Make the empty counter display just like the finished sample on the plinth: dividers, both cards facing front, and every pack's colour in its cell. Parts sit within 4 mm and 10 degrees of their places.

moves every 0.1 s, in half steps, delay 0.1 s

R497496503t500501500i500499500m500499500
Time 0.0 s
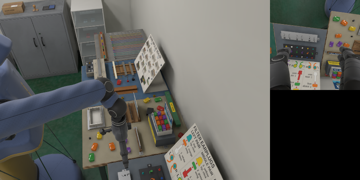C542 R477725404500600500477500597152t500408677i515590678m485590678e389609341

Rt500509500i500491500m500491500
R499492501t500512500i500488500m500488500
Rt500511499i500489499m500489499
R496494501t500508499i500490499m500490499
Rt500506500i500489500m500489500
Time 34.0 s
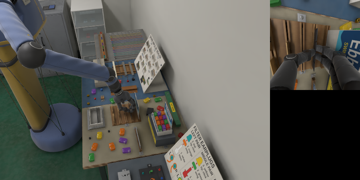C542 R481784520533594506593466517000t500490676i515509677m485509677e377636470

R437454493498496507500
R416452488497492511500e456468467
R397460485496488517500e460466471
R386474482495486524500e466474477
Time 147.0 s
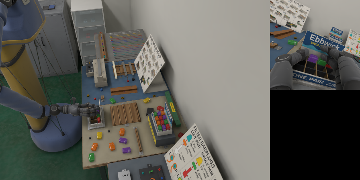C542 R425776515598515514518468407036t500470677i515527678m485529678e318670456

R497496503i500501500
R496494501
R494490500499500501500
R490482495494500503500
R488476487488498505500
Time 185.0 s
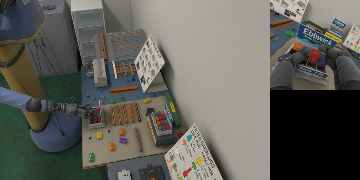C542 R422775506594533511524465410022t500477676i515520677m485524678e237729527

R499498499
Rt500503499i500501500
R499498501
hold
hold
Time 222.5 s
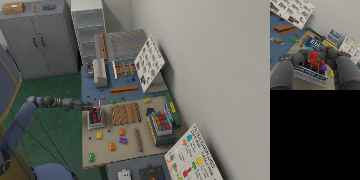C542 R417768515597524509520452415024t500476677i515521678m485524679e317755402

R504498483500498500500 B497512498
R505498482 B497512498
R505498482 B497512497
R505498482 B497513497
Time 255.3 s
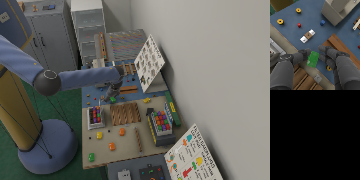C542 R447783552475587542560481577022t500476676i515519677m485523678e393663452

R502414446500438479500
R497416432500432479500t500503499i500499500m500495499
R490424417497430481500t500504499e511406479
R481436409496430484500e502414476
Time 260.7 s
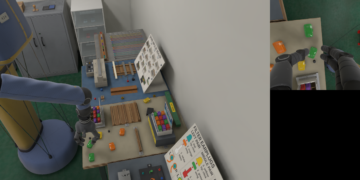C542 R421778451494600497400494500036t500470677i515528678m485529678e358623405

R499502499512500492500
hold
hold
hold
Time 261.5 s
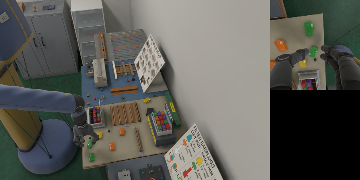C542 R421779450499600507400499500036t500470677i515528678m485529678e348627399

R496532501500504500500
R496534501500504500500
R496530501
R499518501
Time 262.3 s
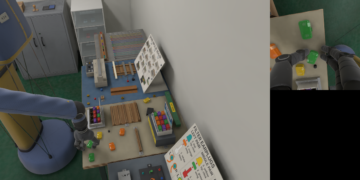C542 R420789450500600508400499503036t500470677i515528678m485529678e349632400

Rt500505500i500497500m500496500
Ri500496500m500495500
Rt500505500
Rt500504500i500496500m500496500
Rt500504499i500498500
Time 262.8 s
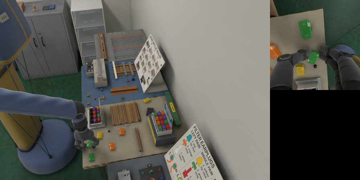C542 R420789450500600508400499503028t500475677i515525678m485525678e349632400

Rt500510496i500494498m500493498
Rt500515494i500490497m500488496
R499496501t500512495i500492497m500489496
R497492503501502499500t500509497i500496499m500488496
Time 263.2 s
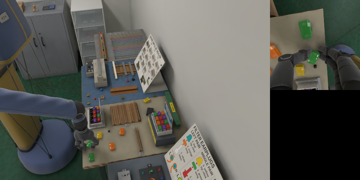C542 R420789450500600508400500503020t500479675i515519676m485524678e349632400

R497486506503512497500t500507498m500489497
R497480508506526495500t500506499i500501501m500490497
R495478513513542494500t500505499i500502501
R496478517517556492500t500504499i500502501m500491498e443506473
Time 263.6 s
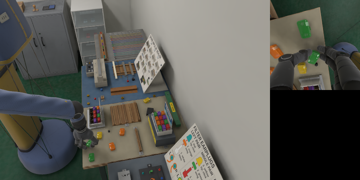C542 R420787451503599510401501513018t500479675i515515675m485525678e345632398

R492480521523568493500t500503499i500503501m500492498e438508473
R493480525529574493500t500502499i500503501m500493498
R492480527530574494500t500502500i500503501m500494498
R492482529534574496500t500502500i500503501
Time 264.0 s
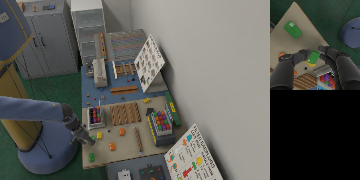C542 R420783455516596522419500559021t500478676i515518676m485525678e331633392

R493482531538574497500i500502500m500493498
R493480531540572499500t500504499i500501500e438508483
R491478532541570500500e448506488
R491480535544570503500t500504499m500494499
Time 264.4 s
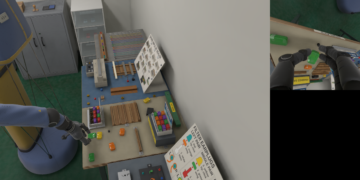C542 R419779462532589533463480590022t500477677i515521677m485524678e317636388

R490482536547568504500m500495499
R490482536547568504500t500503499
R491482538548568505500
R493480539549566504500
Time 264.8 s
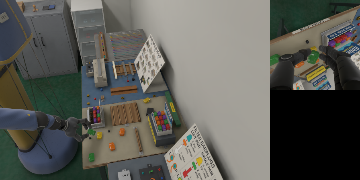C542 R418775469549578540512449585022t500477677i515521677m485524678e306638386

R493482539552564504500t500502499e479520500
R494484541552564504500e489524502
R494484541552562501500e495534507
R492486542554562500500t500504499
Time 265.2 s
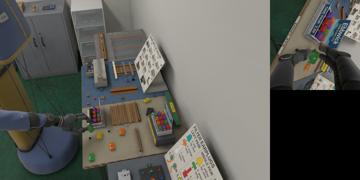C542 R417771477565565539549425544023t500477677i515521677m485524678e302642386

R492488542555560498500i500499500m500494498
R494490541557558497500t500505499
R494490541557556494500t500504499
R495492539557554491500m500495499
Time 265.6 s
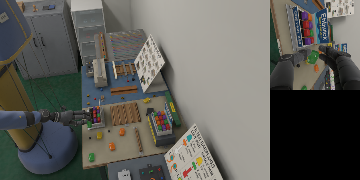C542 R417768485580551530557419485022t500477677i515520677m485524678e302653389

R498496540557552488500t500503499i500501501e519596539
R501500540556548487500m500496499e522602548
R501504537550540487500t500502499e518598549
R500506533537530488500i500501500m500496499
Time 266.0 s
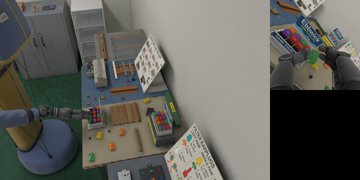C542 R417767493592536516537435434023t500477677i515521678m485524678e306672396

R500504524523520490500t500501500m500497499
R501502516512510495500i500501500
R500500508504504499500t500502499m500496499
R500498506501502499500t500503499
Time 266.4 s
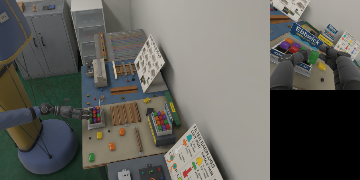C542 R418768497595529508523449417024t500476677i515521678m485524678e308684403

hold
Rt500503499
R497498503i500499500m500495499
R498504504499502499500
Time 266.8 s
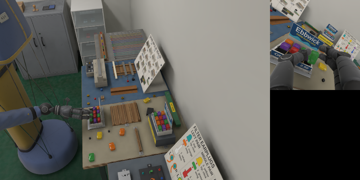C542 R418768497596528508522449416024t500477677i515522678m485524678e308685404

R498510507
R500514506m500496499
R500514500
R500512500i500501500
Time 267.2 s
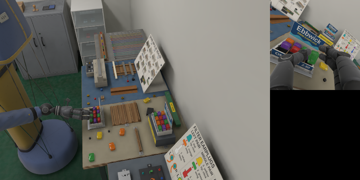C542 R418770498596528507521449417023t500477677i515521678m485524679e308688405

R500508503
R504504507m500497499
R508504512
R504504510m500496499
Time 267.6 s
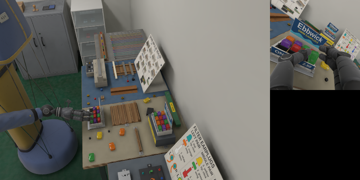C542 R419773498596528507521449417023t500477677i515522678m485524679e309689406

R498502504503500500500
R493502495513500496500m500495498e499494496
R491504490523498490500e493496495
R491508487529496487500i500499499e489502499
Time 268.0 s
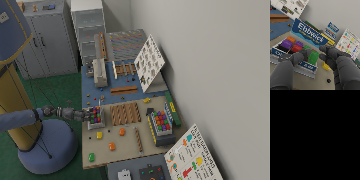C542 R419774499596526508520453414023t500477677i515522678m485524678e309690407

R489514485529498487500t500504499
R492512488520500490500m500494499
R495510494512500495500t500505499i500499500
R497504500506500497500m500494498
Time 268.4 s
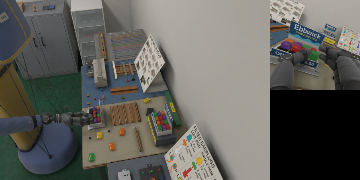C542 R417777495598515513518468407023t500477677i515521677m485524678e307692408

hold
Rt500503499m500495498
Ri500501500
Rt500502499m500497499
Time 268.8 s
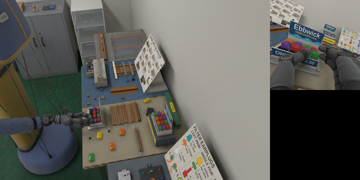C542 R417778495598514514517471406022t500477677i515520677m485524678e306693408

Rt500501500m500499500
R499496501t500499500m500501500
Rt500498500i500502500m500502500
Rt500497500i500503500m500503500
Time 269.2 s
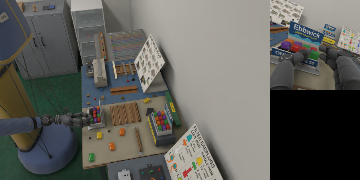C542 R417777495598514514517471406024t500476677i515521677m485525678e306693408

Rt500496500i500505500m500504500
Rt500494500i500505501
Rt500496500i500504501m500501500
Ri500503501
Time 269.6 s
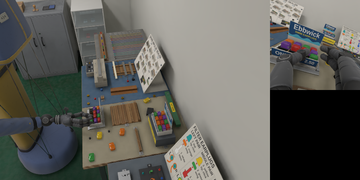C542 R417777495598514514517471406034t500471677i515526678m485529678e306693408

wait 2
R499494501i500501500
R496492501
R496484498494498503500
R497478494488494505500
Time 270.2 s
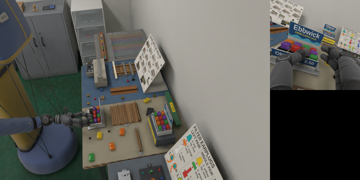C542 R417777495598514514517471406036t500470677i515528678m485529678e306693408

R505470487477488513500
R512468481467482520500
R521470473459476524500e505384441
R530476467454470526500
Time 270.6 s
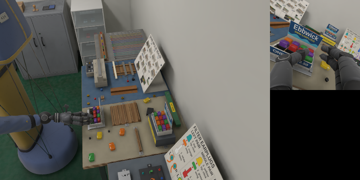C542 R418772492595525518528458414036t500470677i515529678m485529678e306680400

R537480463453466529500
R537486463455466531500
R539490459455464531500
R540492458458462531500
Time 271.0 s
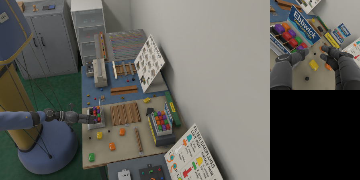C542 R426769485583550525554440441036t500470677i515529678m485529678e307657391

R543496458459462529500
R546500455459460532500e559452503
R547502457457458533500
R549504455456458535500
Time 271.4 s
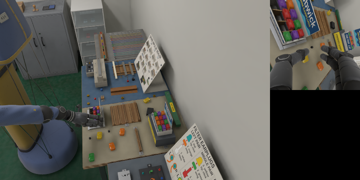C542 R434769477566570527575439474036t500470677i515529678m485529678e314645389

R546506458459458535500
R546508461461456538500
R543512464463456537500e636480557
R541514465466458537500
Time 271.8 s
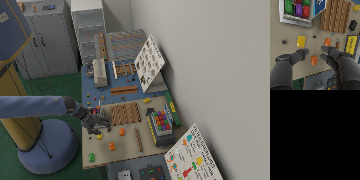C542 R444773466535592518589461523036t500470677i515529678m485529678e336641395

R535514468469462534500
R528516474473468530500
R521516481481476523500
R512510489488486514500
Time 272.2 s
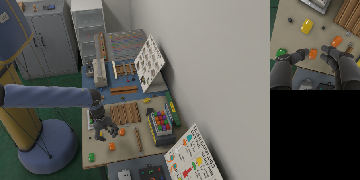C542 R451778458509599504583490554036t500470677i515529678m485529678e360638408

R503504494493494507500
hold
hold
R500498503500500500500
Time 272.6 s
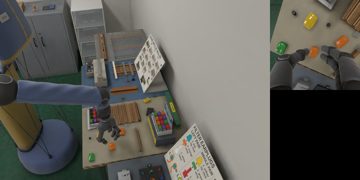C542 R453780456503600499580498560036t500470677i515529678m485529678e367638414

R500498503
hold
R497502503
R498514504
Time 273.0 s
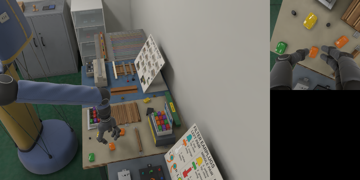C542 R453780456503600500580498560036t500470677i515529678m485529678e368638414

R500524506499502499500
R498534507
R498532504
R499522501
